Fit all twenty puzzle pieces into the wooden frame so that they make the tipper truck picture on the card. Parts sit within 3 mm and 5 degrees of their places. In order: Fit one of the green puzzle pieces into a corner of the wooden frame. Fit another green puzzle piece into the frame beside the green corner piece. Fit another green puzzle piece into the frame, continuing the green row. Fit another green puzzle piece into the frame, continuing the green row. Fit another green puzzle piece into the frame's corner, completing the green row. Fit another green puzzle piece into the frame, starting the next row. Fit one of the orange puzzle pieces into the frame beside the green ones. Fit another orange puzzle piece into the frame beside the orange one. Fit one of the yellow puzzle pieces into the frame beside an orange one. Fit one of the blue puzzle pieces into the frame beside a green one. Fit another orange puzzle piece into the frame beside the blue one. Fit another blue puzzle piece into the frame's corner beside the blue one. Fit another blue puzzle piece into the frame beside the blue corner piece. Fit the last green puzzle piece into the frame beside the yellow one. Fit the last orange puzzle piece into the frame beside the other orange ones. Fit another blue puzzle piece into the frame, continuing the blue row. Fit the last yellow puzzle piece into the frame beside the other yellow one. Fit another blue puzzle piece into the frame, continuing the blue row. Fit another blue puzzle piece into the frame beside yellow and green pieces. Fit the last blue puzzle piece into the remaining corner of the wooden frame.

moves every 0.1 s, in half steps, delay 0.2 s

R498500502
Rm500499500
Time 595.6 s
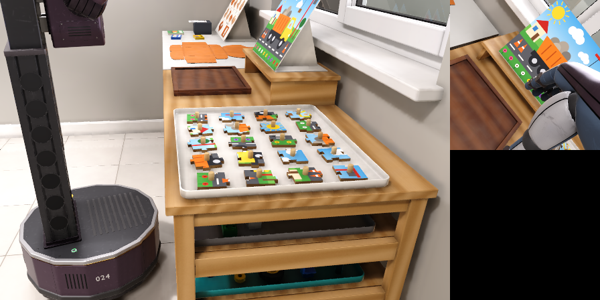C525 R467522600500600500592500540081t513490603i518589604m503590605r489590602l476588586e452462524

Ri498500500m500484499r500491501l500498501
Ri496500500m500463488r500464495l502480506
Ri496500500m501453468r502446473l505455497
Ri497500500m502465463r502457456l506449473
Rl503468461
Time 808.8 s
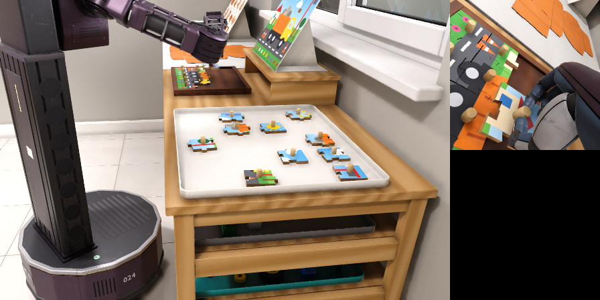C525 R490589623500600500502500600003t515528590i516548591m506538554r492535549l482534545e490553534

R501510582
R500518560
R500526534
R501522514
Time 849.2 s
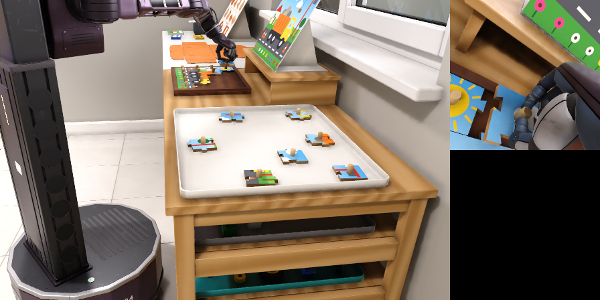C525 R505589633499600499599501487002t515527590i515548592m506537554r492535548l482535543e472527571

Rt501503499i501496497
hold
hold
R504506506
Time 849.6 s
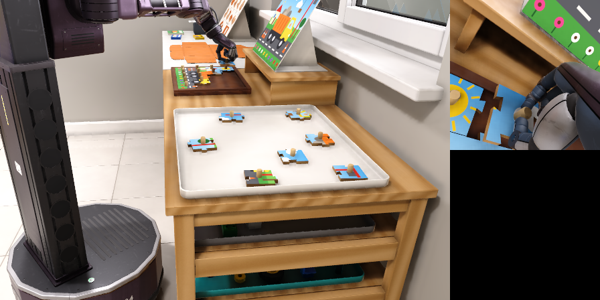C525 R505589633499600499599501487002t515527590i515547591m506537554r492535548l482535543e472527571

R507514510
R505520508
R500520502
R500514500
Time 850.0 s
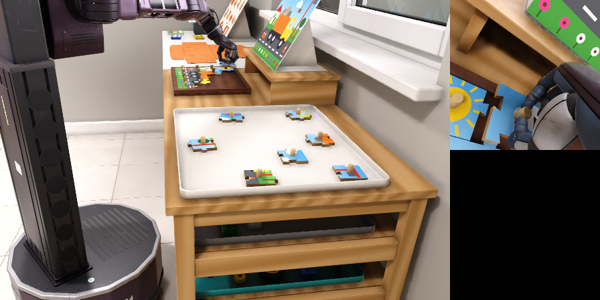C525 R506591634498600499599502487003t515527590i516547591m506537554r492535548l482535543e470529572

hold
hold
hold
R496506498502498494500e510510493
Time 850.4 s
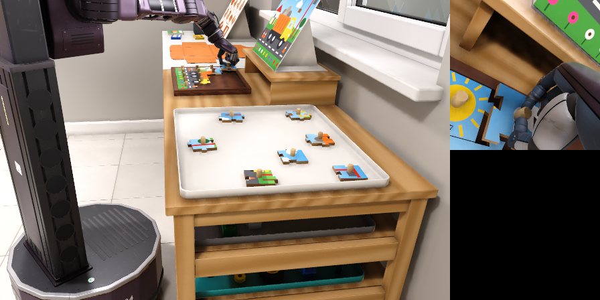C525 R507593634498600499599501487003t515527590i516547591m506537554r492535548l482535543e468532573

R496514498503498490500e511520489
R498516498
R500512500
R498510500
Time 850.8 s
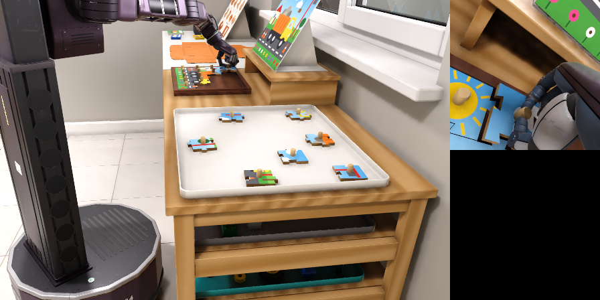C525 R507595634503600500599498488003t515527590i516547591m506537554r492535548l482535543e469534572

R498510500
R498506500
hold
hold
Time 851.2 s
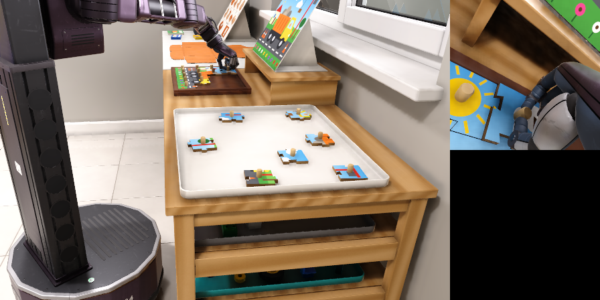C525 R507598634503600500599497488003t515527590i516547591m506537554r492535548l482535543e469536572

R498504498
R500508498t500503500i501497499
R500506498t500501500i500499500
Rt500499500i500501500
Rt500497500i499503500
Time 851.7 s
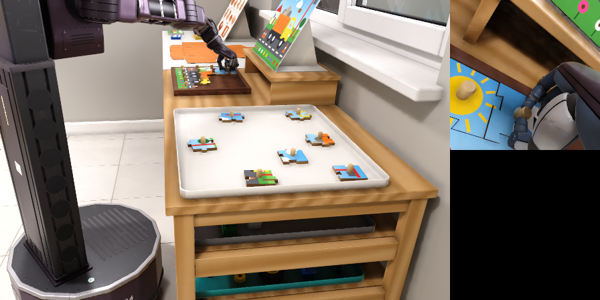C525 R507599634503600500599497488003t515527590i516547591m506537554r492535548l482535543e468537572

Rt500495500i499505499
Rt500493502i499509500m500500504r500500502l500500502
Rt499498500i499506500m500500505r500500503l500500503
Rm500500505r500499503l500499503
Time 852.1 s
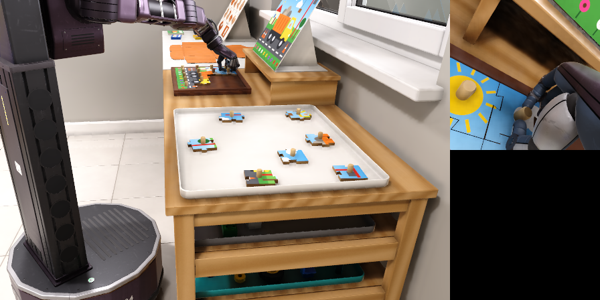C525 R507599634503600500599497488009t515523590i515552591m506537554r492535548l482535543e468537572

Rm500500504r500500502
Rm500500503r500500502l501498503
R498496500r500500502
R498486500m499500501
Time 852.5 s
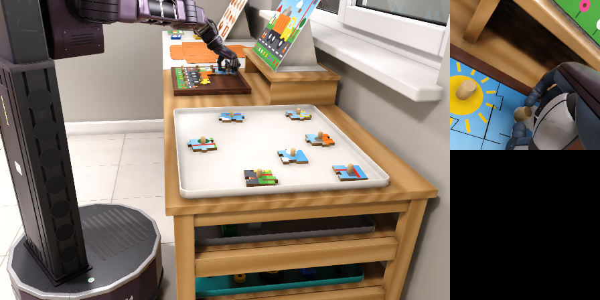C525 R507599634503600500599497488012t514522590i514556591m506537560r492535552l482534547e468537572

R498474500r500500502l500500501
R498460498m500500501l500500501
R498456498500498500500r500500501
R498460500r500499501
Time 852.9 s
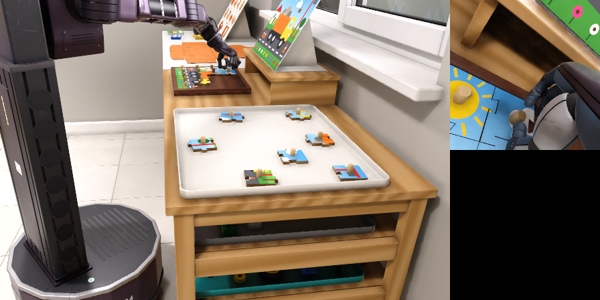C525 R507596634503600500599497488012t514522590i514557591m505537562r492534554l482533549e469536572

R498472500
hold
hold
hold
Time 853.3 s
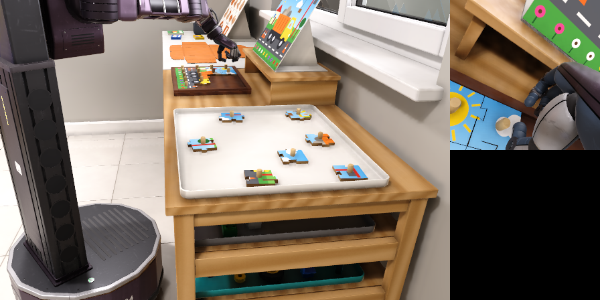C525 R507589634503600501599497489012t514522590i514557591m505537562r492534555l482533550e472531570

B499499500
B495492500
B488481499
B483472498
B484473498
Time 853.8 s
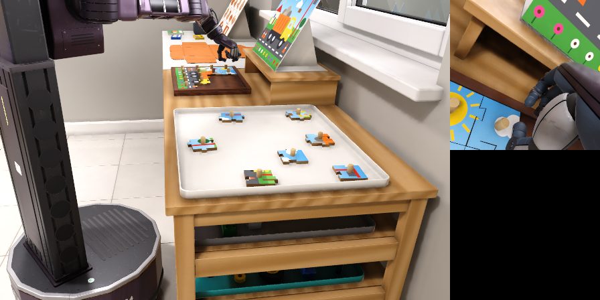C525 R507589633503600500599497489012t514522590i514557591m505537562r492534555l482533550e472531569

B491484499
R498502506
hold
hold
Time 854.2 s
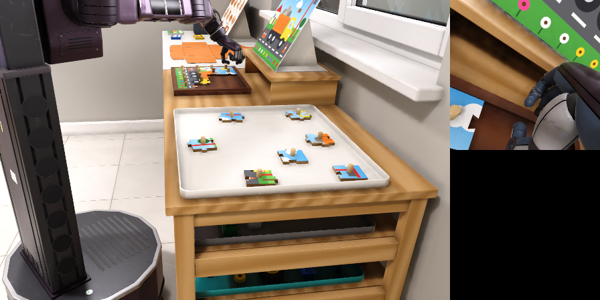C525 R511588619503600501599498488012t514522590i514557591m505537562r492534555l482533550e475531557

hold
hold
hold
hold
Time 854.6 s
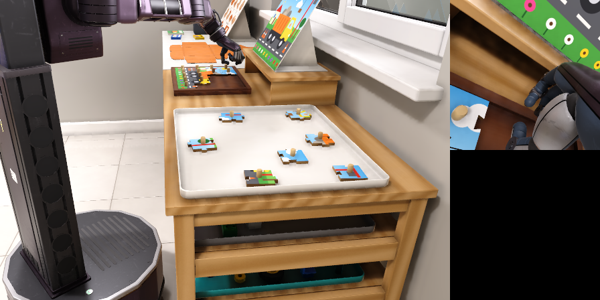C525 R510589621503600500599497488012t514522590i514557591m505537562r492534555l482533550e475531558

R499498482500496500500e523478481
R501498460500494500500e545462459
R504496430500490500500
R504498412500488500500
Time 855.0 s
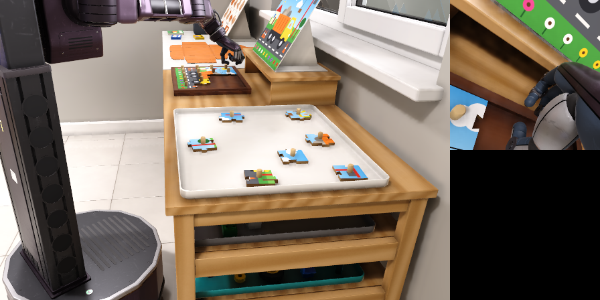C525 R510589621503600500599497489012t514522590i514557591m505537562r492534555l482533550e476529556

R505498394500486502500
R505500382498484502500e548414411
R506498376498482502500e538412408
R506496374498484502500
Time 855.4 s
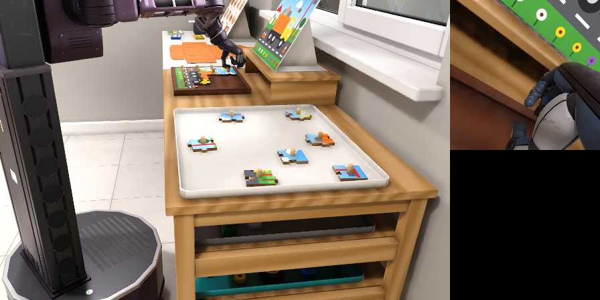C525 R511589604503600501600497497012t514522590i514557591m505537562r492534555l482533550e491522540

R504498378498482502500
R508498378498482502500
R506498376498482502500
R504500380500482502500e511514354
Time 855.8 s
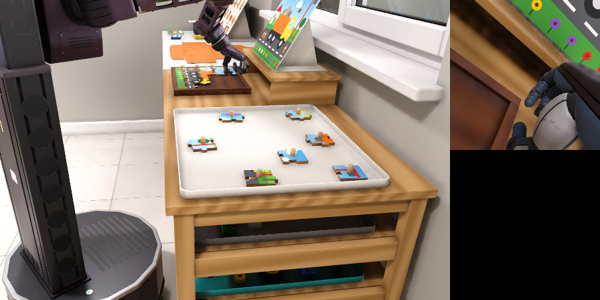C525 R513589579502600501600497510012t514522590i514557591m505537562r492534555l482533550e498510519

R504500380500482500500e498536340
R506500380500482500500e483552331
R506498380498482500500e461564325
R506498378498482500500e440558336
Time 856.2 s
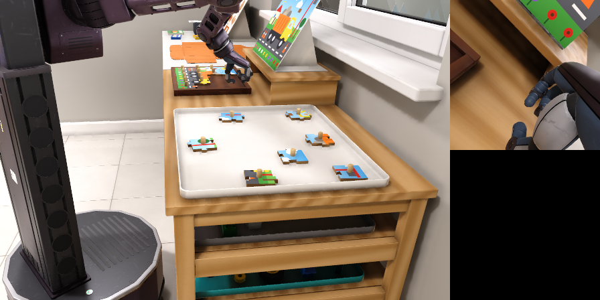C525 R514589555502600501597498522012t514522590i514557591m505537562r492534555l482533550e501512490

R504502378500484500500e419550349
R506498380500484500500
R506500378500482502500
R506500378498482502500e386532393
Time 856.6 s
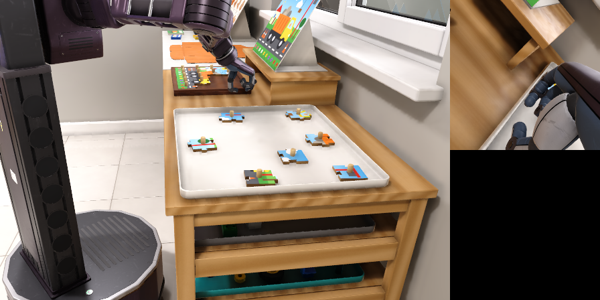C525 R516588530501600501594498535012t514522590i514557591m505537562r492534555l482533550e490523457

R506500380498482500500
R506500378498482500500
R508500378500482500500
R508500380500482500500
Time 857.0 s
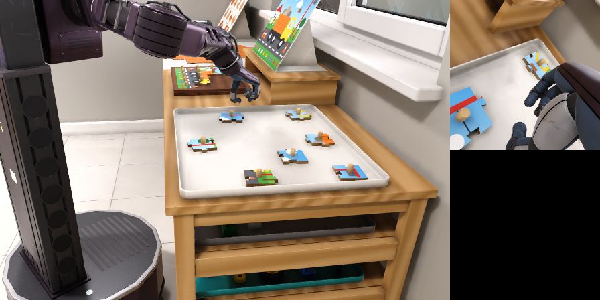C525 R517589506501600501589499546012t514522590i514557591m505537562r492534555l482533550e468530435

R508500380498482500500e430484472
R507498382498482500500e439488478
R508498380498482500500e451496485
R508500380498482500500e464514492
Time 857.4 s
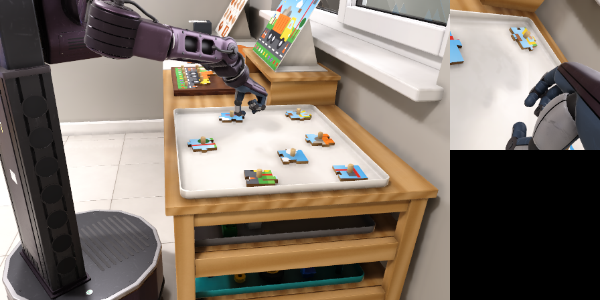C525 R519589481500600501583499556012t514522590i514557591m505537562r492534555l482533550e451527425

R507500382498480500500e476530497
R505500384500480500500
R505504388500482500500
R507506396498484500500
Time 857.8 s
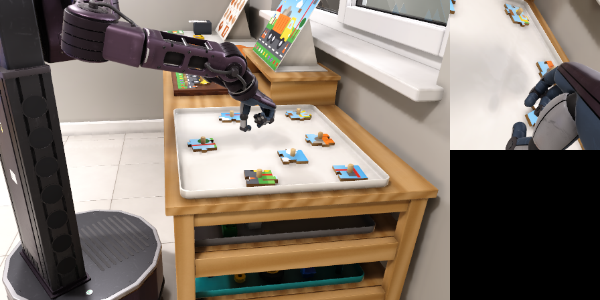C525 R521588456500600501575499566012t514522590i514557591m505537562r492534555l482533550e442530423

R506514410496484500500
R504522430496488500500
R503528454498492500500
R502526474
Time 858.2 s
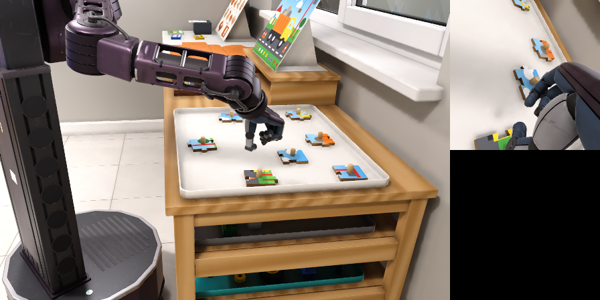C525 R522590434500600501567499574012t514522590i514557591m505537562r492534555l482533550e444535424

R503516490498498500500
R500506498
hold
hold
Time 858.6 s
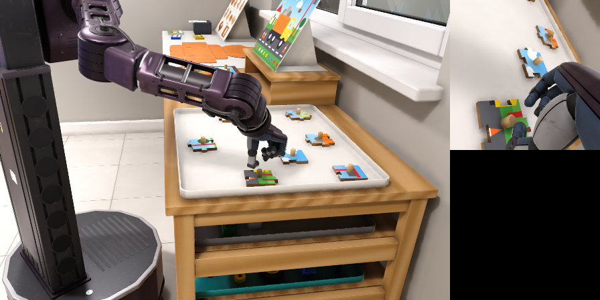C525 R522595427500600501564499577012t514522590i514557591m505537562r492534555l482533550e447538426

hold
hold
R500500506
hold
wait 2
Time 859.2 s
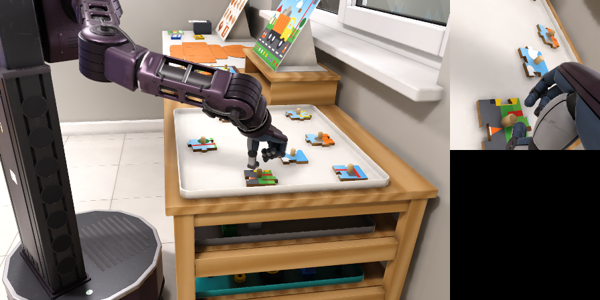C525 R522595427500600500564500577012t514522590i514557591m505537562r492534555l482533550e447538426

R502508502
R502518502500500502500t500502500
R502526502t500503499i500497499m500500499r500500499
R500528502t500504500i500496500m499500500r499500500
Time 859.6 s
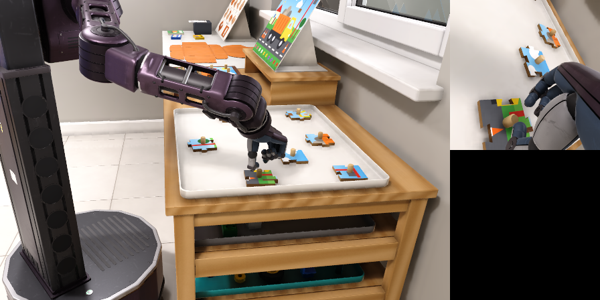C525 R522596428500600500564500577012t514522590i514557591m505537562r492534555l482533550e447538426

R500520502t500504501i500496501
R498512502i500496501m500500501
Ri500495500
Rt501502500i501494500r501500500
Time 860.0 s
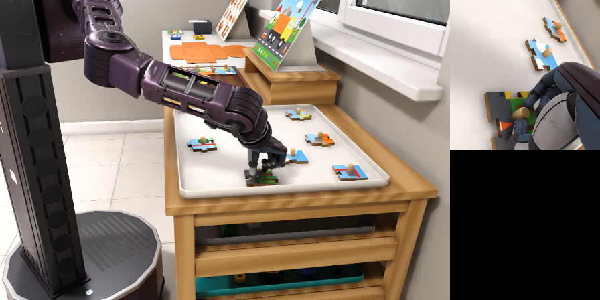C525 R523601427499600500564500577006t514526591i515553592m505536562r491533555l482533550e449540427

Ri501494500
Rt500499499i500499499
Rt500502497i500497497m500500498r500501498l500501499
R500490504t500503497m500500497r500500497l501500498
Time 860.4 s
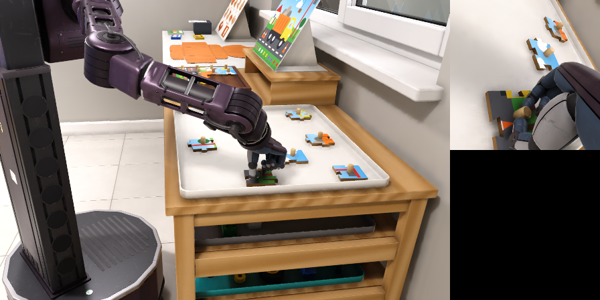C525 R522602427500600500564500577003t515527591i515548593m505537563r492534555l482533550e449541427

R500472504t501505498i501496498l501500498
R497454514m500500497r500500498l501500498
R494440530t500504499m500500497r500500498l500500498
R486444557r500500498l500500498
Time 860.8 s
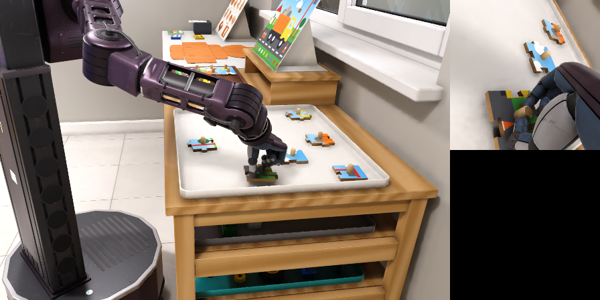C525 R522598428500600500564500577002t515527590i515548591m505537560r492534553l483533548e448540427

R479462585500498500500m500500497r500500498l500500498
R475482607
R475494615500498500500
R473500615500498500500m500501498r499501499l500501499
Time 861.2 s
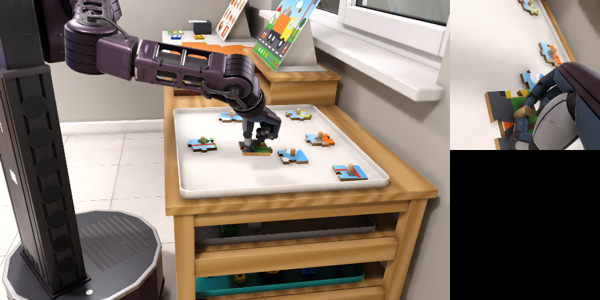C525 R519589440500600499563501577002t514528590i516548591m505537556r492534550l482533545e443534424

R473502615502496500500
R473502615
R475500615e524484503
R473500617500498500500r500501499l500501499e536488508
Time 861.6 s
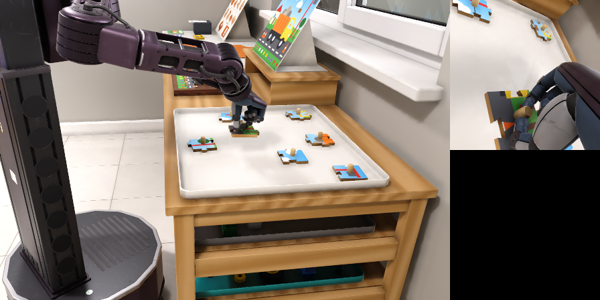C525 R514589463500600499562501579003t514528590i516548591m505538554r491534549l482534545e440530423

R475500615e543492511
R473500615502498500500e551494515
R473500615502498500500e561502522
R473500615e570508530
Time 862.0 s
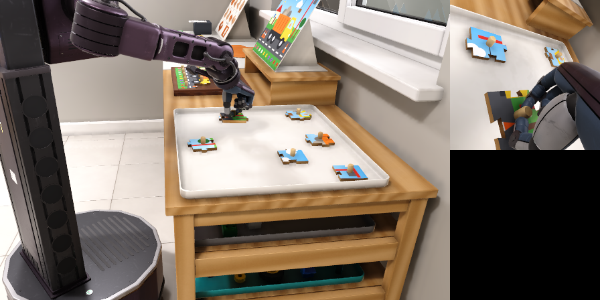C525 R509589486500600499561501579003t514528590i516548591m505538554r491535548l482535544e447526424

R473500617500498500500e578516537
R473500615
R475500613500498500500
R473500613
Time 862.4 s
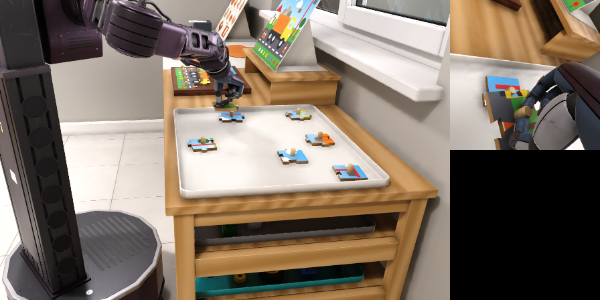C525 R503589509500600499560501580003t514528590i516548591m505538554r491535548l482535544e461528430

R473500613502498500500
R473500613502498500500
R473500613500498500500
R473500615500498500500
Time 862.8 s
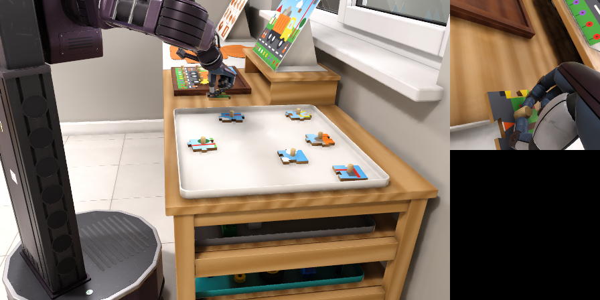C525 R498590531500600500558500581003t514528590i516548591m505538554r491535548l482535544e481527445

R473500615e566490630
R471500612500498500500e552488632
R471500612500498500500
R473500611502498500500
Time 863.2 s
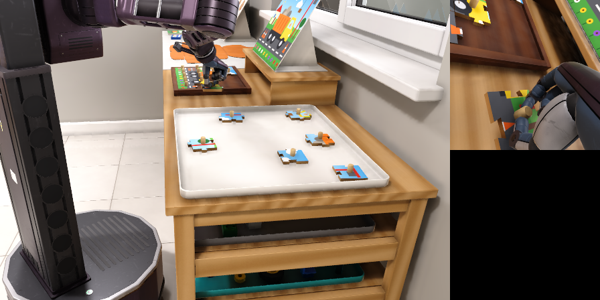C525 R493590554500600499557501582003t514528590i516548591m505538554r491535548l482535544e497525470

R473500605502498500500t501503499i500496498
R476504593
R479510579500498500500
R484516557e496510560
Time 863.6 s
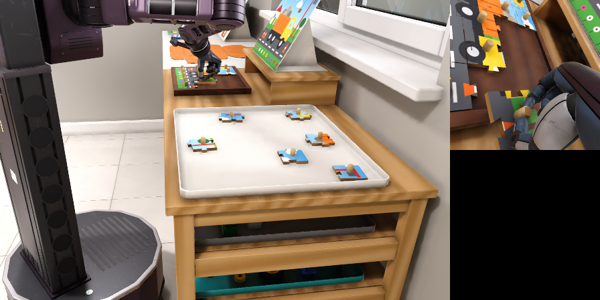C525 R487590576499600499556501583003t515528590i515548591m505538554r491535548l482535544e502525496

R490522533e496510538
R495520514
R498512504
hold
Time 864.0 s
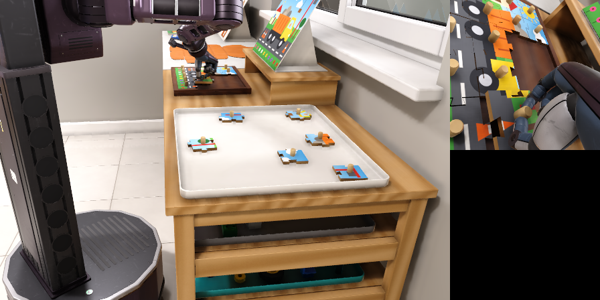C525 R485594586499600499556501583003t515528590i515548591m505538554r491535548l482535544e502527509

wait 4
R496498498
hold
hold
hold
